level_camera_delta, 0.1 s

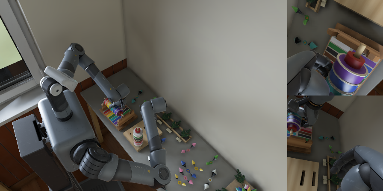R 53 1213 815, 7 99 -12, -14 13 98, 43, tips 16 17 123, 26 76 125, 6 77 124, -15 77 121. L -206 1344 974, -72 69 -2, -59 -64 -49, 50, tips 17 -14 124, 27 -80 124, 6 -82 124, -15 -75 120. Camera 1479, 0 78 62, 100 1 0

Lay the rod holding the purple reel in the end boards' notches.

R500500500500500500499t499500500i500500500m500500500r500499500 L491512500503500504485t504459488i498526494m500516496r500503500
